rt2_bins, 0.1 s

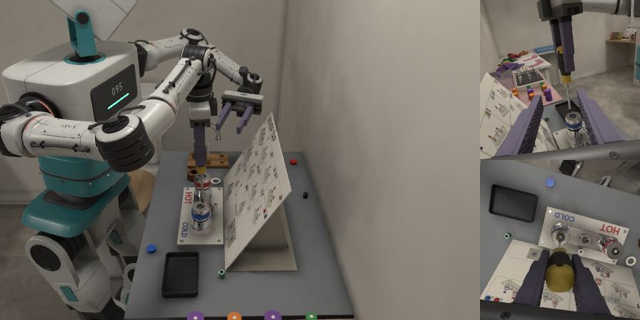R 371 -5 268, 0 0 -100, -43 90 0, 32. L 390 182 267, 0 -99 -13, -100 0 0, 52. Base. Camera 723 -858 840, -23 81 -53, 96 29 3

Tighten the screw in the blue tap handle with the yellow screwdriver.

0 127 128 127 128 128 128 255 128 128 128 128 128 128 151 128 128 128
